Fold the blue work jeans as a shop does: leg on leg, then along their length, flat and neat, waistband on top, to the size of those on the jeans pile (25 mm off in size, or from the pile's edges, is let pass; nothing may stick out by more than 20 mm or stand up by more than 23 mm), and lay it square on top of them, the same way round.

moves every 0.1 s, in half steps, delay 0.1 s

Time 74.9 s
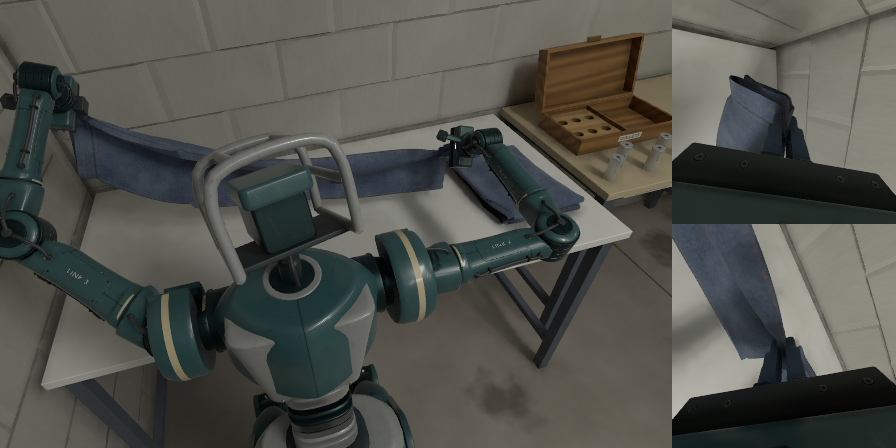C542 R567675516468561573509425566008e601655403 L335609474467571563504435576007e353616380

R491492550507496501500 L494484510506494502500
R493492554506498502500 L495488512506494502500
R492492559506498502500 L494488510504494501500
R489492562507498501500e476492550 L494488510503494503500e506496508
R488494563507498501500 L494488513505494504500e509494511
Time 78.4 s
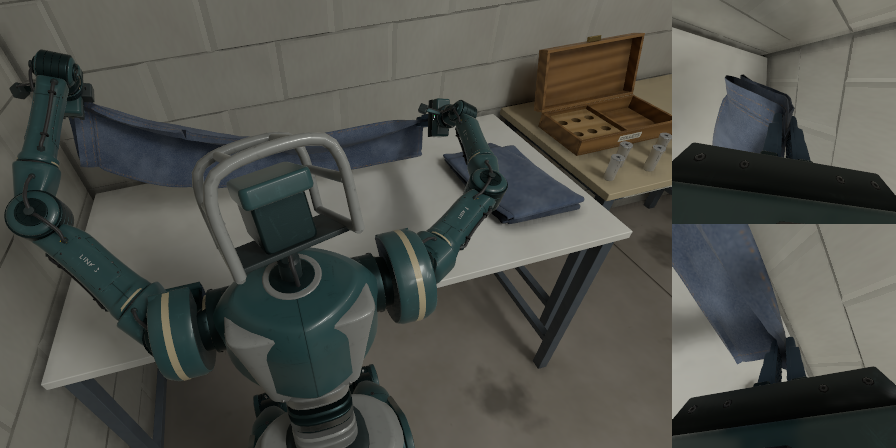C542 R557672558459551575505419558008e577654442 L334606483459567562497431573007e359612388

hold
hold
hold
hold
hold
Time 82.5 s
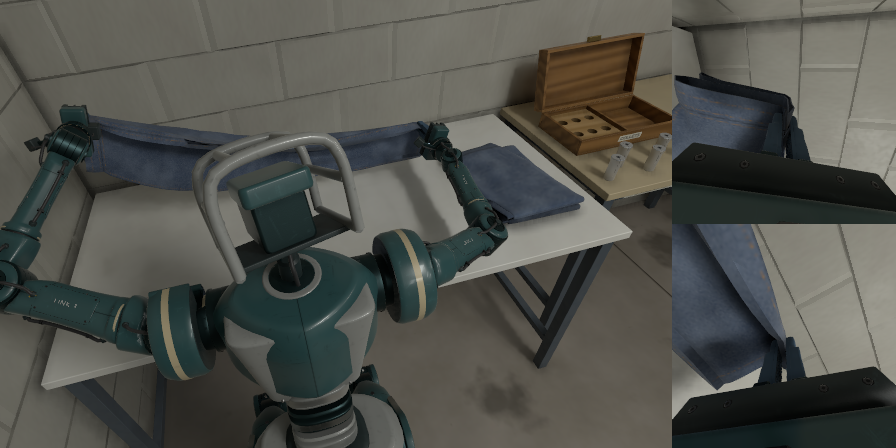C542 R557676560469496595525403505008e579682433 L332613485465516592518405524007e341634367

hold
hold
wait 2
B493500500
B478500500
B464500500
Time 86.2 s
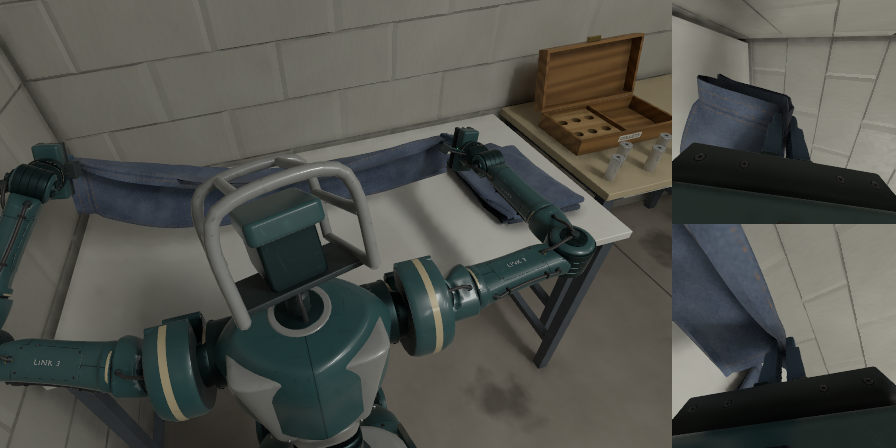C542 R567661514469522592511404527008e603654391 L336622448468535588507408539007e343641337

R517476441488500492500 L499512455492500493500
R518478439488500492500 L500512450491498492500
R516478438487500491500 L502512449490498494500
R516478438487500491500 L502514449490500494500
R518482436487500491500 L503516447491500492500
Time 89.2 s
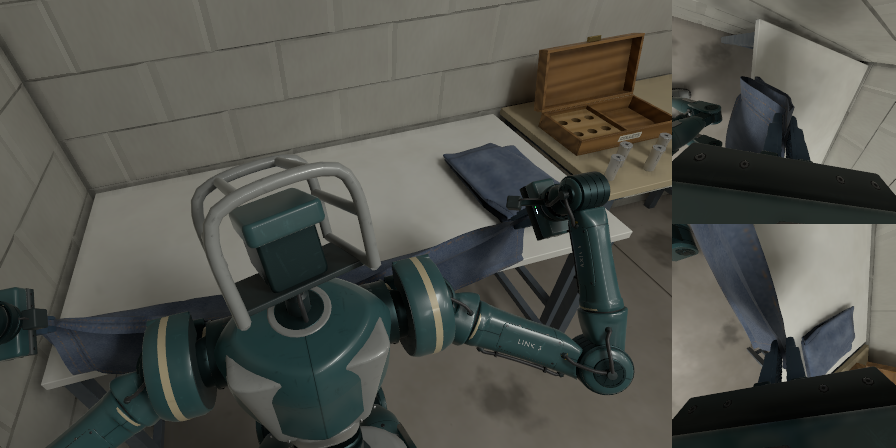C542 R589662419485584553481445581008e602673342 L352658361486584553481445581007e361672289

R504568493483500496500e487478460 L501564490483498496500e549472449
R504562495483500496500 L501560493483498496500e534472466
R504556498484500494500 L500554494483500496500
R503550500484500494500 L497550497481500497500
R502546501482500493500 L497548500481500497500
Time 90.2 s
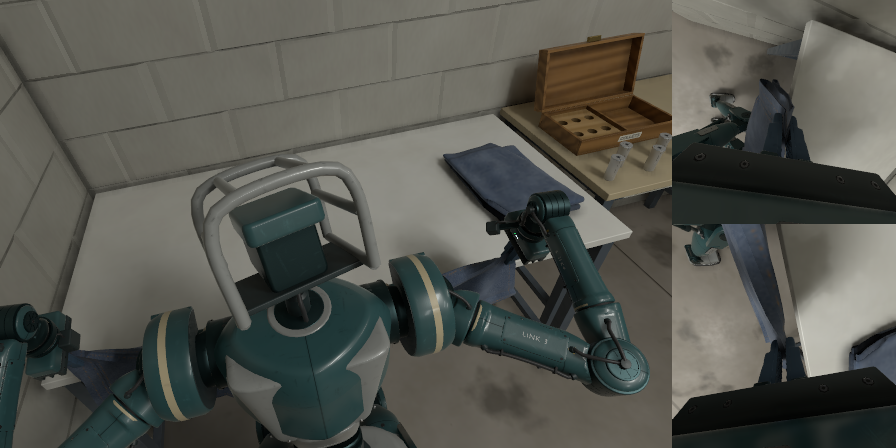C542 R590690418492597524477475594008e601664335 L353686359493597524477475594007e370664279

R502530504488500495500e508494515 L497530503489500498500
R502520504491500498500 L497520503491500498500
R502508501496500499500 L497508500
hold
R503498500
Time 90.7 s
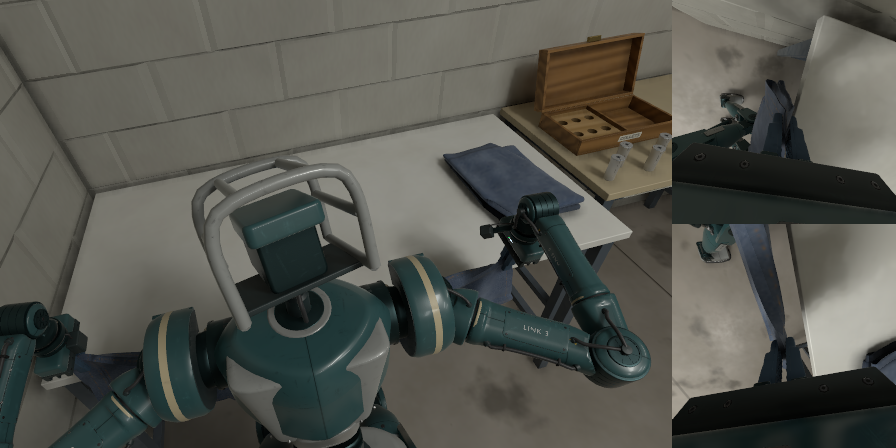C542 R590696419494598516476483596008e602662338 L352692360495598517476482596007e367662281

hold
hold
hold
hold
hold
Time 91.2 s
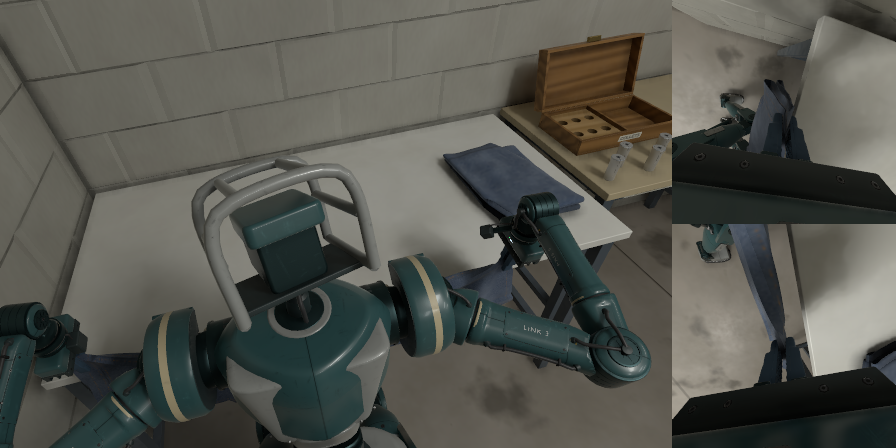C542 R590696419494598516476483596008e602662338 L353692360495598517476482596007e367662281

hold
hold
hold
hold
hold
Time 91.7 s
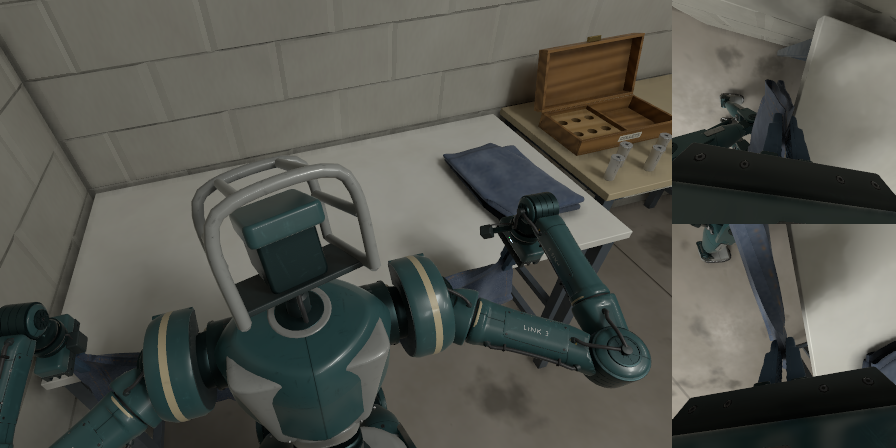C542 R590696419494598516476483596008e602662338 L353692360495598517476482596007e367662281

hold
hold
R502498501 L499498502
R500502506498500499500 L496500507497500500500
R500504513497502497500 L494504516496500502500
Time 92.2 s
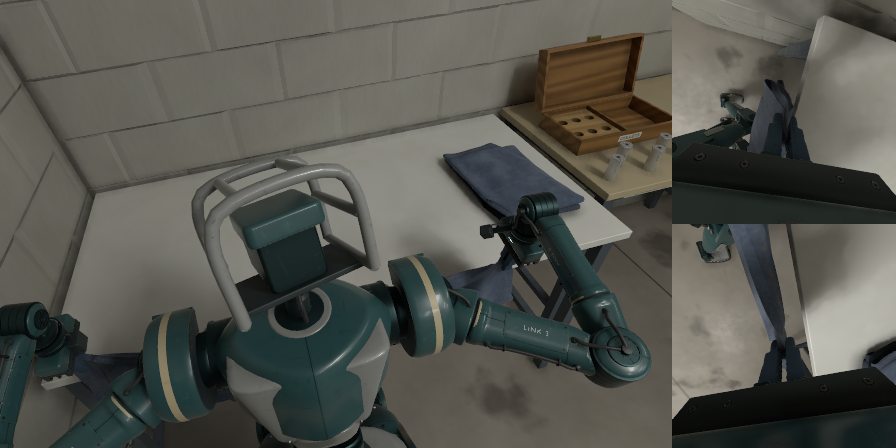C542 R589696419494598516476483596008e602662338 L353692360495598517476483596007e367662281

R498506517496502499500 L493506523494500500500
R497506519494500498500 L492508525494500500500
R499508520494502498500 L489508528494500500500
R497508521494502498500 L490508531494502498500
R496508523494502498500 L491510532494502498500
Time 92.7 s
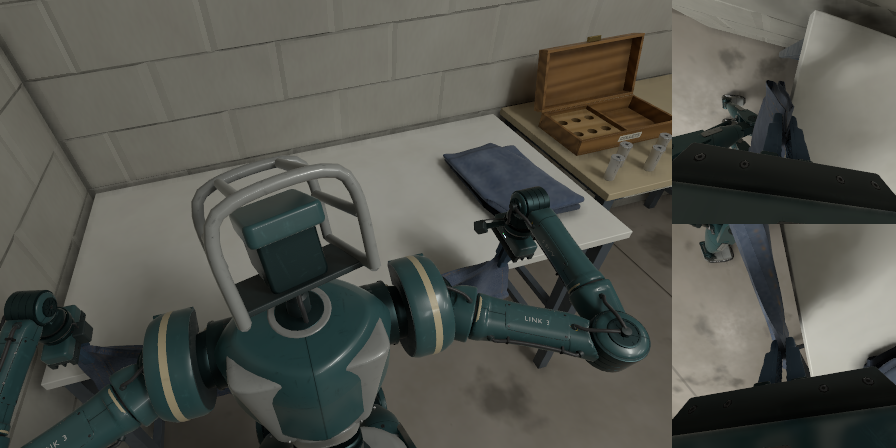C542 R589698424495599512477488597008e605660344 L351695367495599512477487596007e361659287

R495508525494502498500 L490510533493500499500
R496508526493502496500 L489510535492500501500
R496510526493502496500 L490510536492502501500
R495510527493502496500 L490512539493502499500
R495510530493502496500 L489512541491500498500
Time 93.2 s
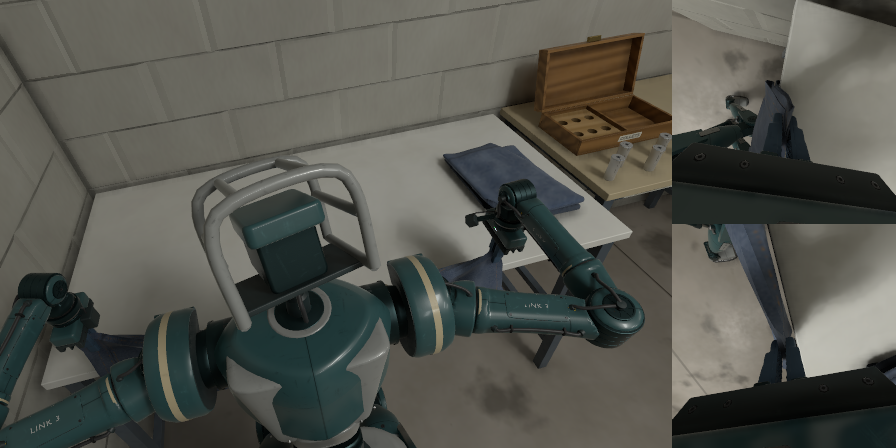C542 R587701430498600505478495597008e607657354 L349698376497600505478495597007e352656299

R495510530491502498500 L488512542491500498500
R494510532491502498500 L486510544493502499500
R494508532493502496500 L486510544492502501500
R493510533493502496500 L487510546492502501500
R493510533490502497500 L488510548493502499500
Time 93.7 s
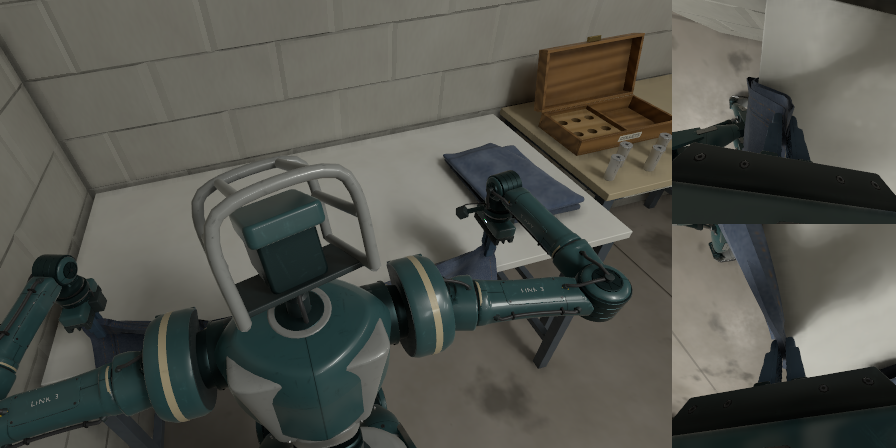C542 R585704438500600497480503598008e608656367 L346701387499600497479503598007e345655313

R494508534490502497500 L487510549
R494508534491502498500 L485512548497500500500
R493508536491500498500 L487512549496502502500
R491510535490500497500 L487510549494502500500e493500557
R491510535490502497500 L487510549496502499500e493498557
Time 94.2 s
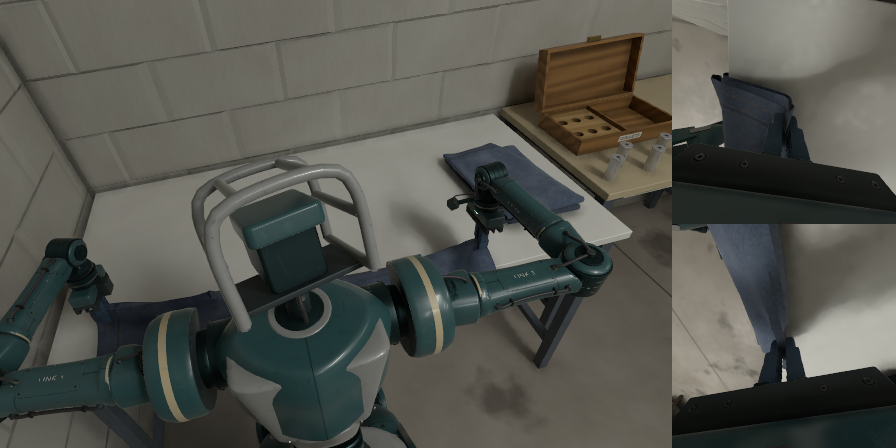C542 R583706447502599488481512597008e606656381 L343704400500600492480508598007e342656328

R493510536490502497500 L488512548497502500500e495500551
R493508536491502498500 L488512548497502500500e497502553
R491508535491502498500 L488510548496502499500e500502552
R493508533491502498500 L488508548496502499500
R493508533491500498500 L489508546
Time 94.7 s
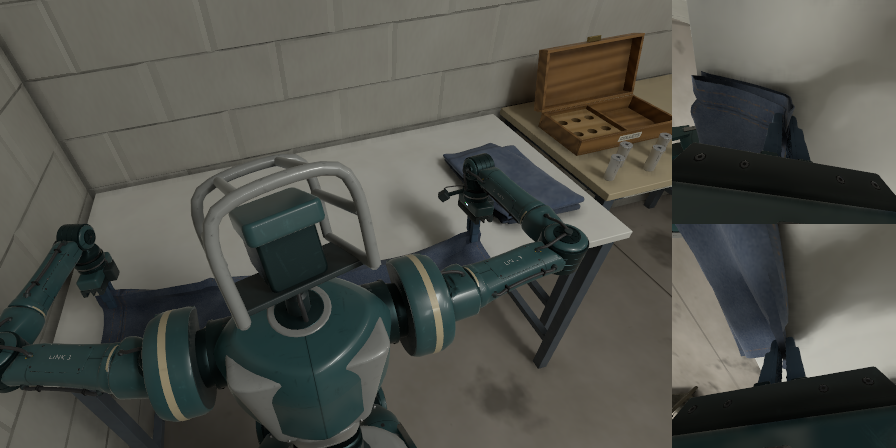C542 R581709456503598478483522596008e602656395 L340707412501599487482513598007e341657343

R493506533491500498500 L491508545497502500500
R494506532491502498500e477498546 L489508543496502502500
R494506532491502498500e475498544 L490508542494502500500
R492506530493502496500e476498540 L490508542
R492506528493500496500 L490508539497502500500
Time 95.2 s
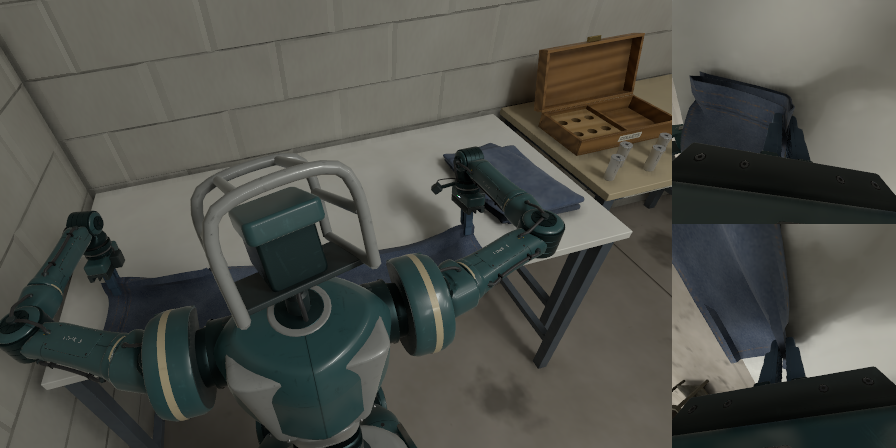C542 R579711465504595470484531594007e596657407 L337709424502599483483517597007e344657358

R492504528491500498500 L490506536497502500500
R495506527491502498500 L490506536497502500500
R495506525494502498500 L493506536497500500500
R496504523494500498500 L493504533497500500500
R496504523494500498500 L492504530497502500500
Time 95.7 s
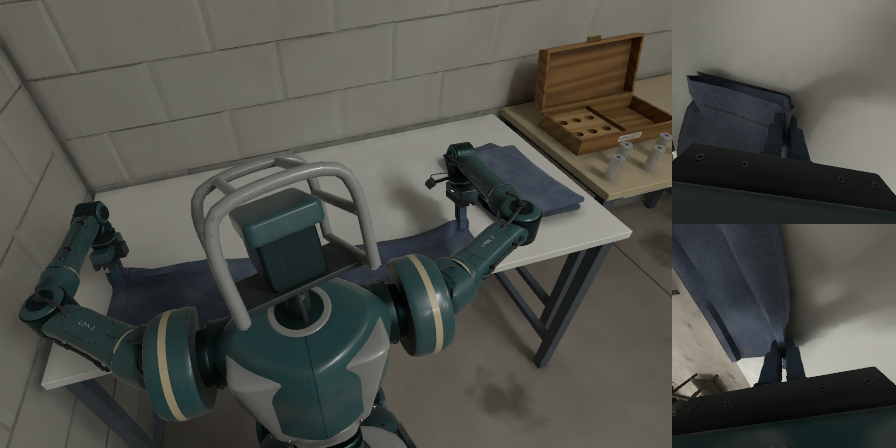C542 R577712471506593463486537592007e588657417 L335711434502598480484520597007e348658370

R495504522494500498500 L494504529497502500500
R494502519496500499500 L494504526
R495502515496500499500 L495502522
R498500509 L497502513500500500500
R499500504 L498500506
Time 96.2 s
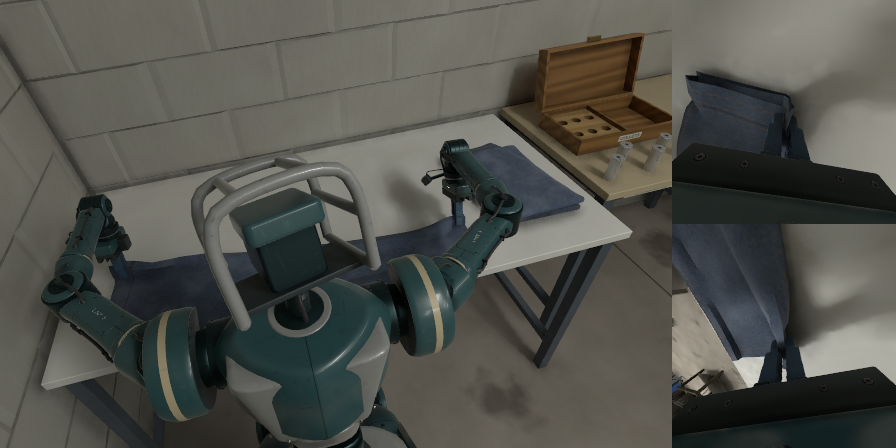C542 R576713476507591458487542590007e581658424 L333712440502598478485522596007e353659380

hold
hold
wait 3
R502500501
hold
hold
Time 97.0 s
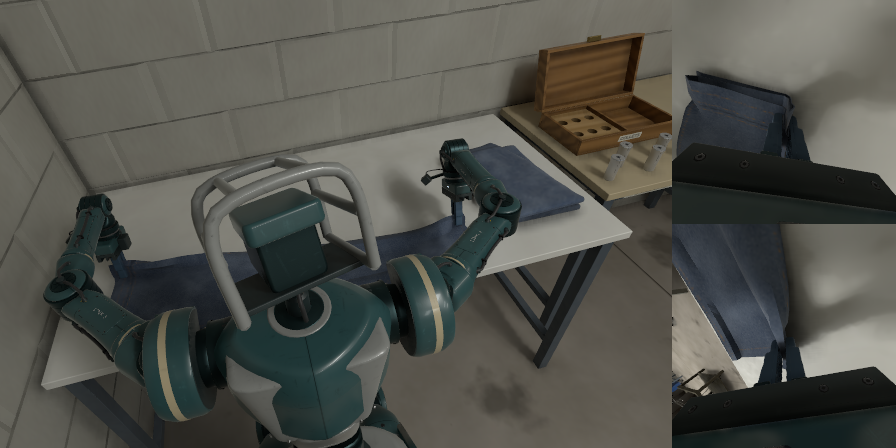C542 R576713477507591458487542590007e581658425 L333712441503598478485522596007e354659381

hold
R498500506502502501500 L499500504502502501500
R497500510 L498500509504502501500
R497500513503500500500 L497502513507500501500
R497500516504500501500 L495502515510500501500
R496500517504500501500 L497502516510500501500
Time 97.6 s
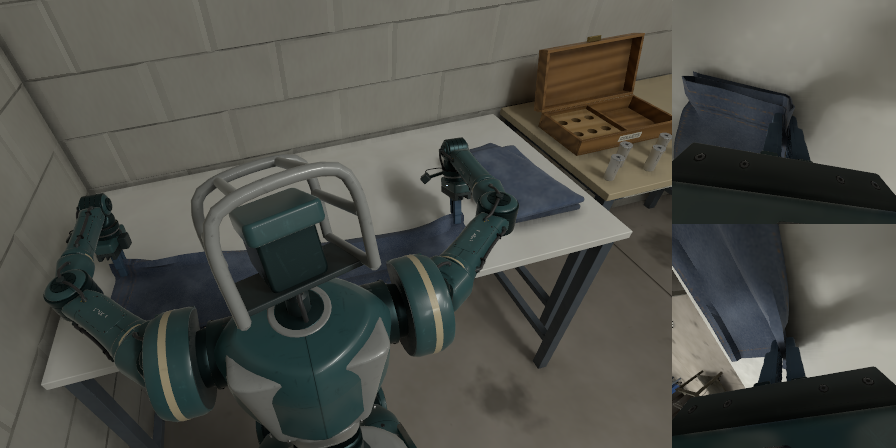C542 R576713479506591460487541590007e579658426 L333712443502598482485518597007e354659381

R495500515504500501500 L498502514509500502500
R495500515 L497502513507500501500
R498500511503500500516 L497500510507502501516
R498500506 L499500507
R499500502
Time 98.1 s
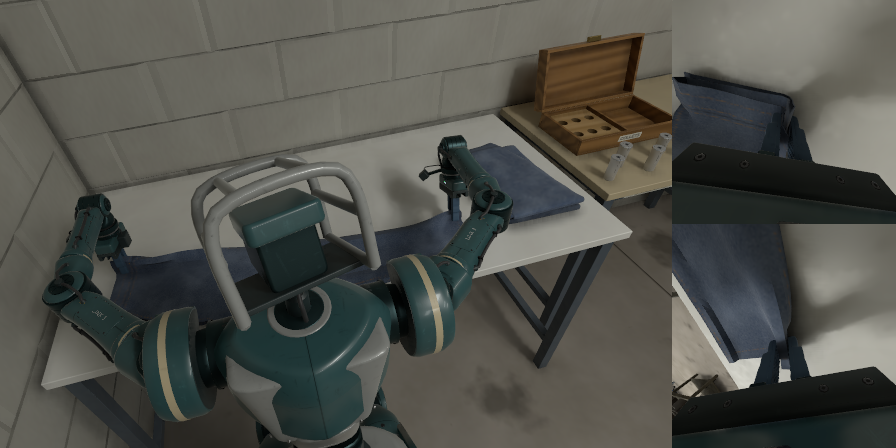C542 R575713482505593463487538592018e577658428 L332712446501599489486511598015e354659381

hold
R500500500500500500522 L500500500500500500522
R500498500 Le499490502
R500494500502500501535 L500500500500500500535
R500492506509500502500 L499498504504500501500
